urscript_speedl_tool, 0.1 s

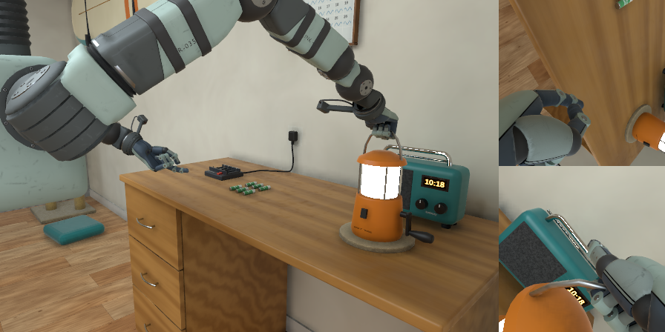R 297 143 814, 19 97 16, 73 -25 63, 0, tips 45 84 65, 19 39 47, 4 37 45, -10 37 44. L -190 183 949, 92 -17 -36, -25 -95 -18, 0, tips 28 -66 79, 25 -92 102, 5 -34 53, -8 -32 50. Camera 1114, 0 22 98, 100 0 0

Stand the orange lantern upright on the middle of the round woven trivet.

speedl(in_tool([0.002, -0.009, 0.023, 0.00, 0.00, 0.00]), a=5) # right
rq_move(255) # right
set_thumb([0.000, 0.000, 0.000]) # right
set_index([0.000, 0.000, 0.000]) # right
set_middle([0.000, 0.000, 0.000]) # right
set_ring([-0.004, -0.003, -0.010]) # right
speedl(in_tool([0.000, 0.000, 0.000, 0.00, 0.00, 0.00]), a=5) # left
rq_move(255) # left
set_thumb([0.000, 0.000, 0.000]) # left
set_index([0.000, 0.000, 0.000]) # left
set_middle([0.000, 0.000, 0.000]) # left
set_ring([0.000, 0.000, 0.000]) # left
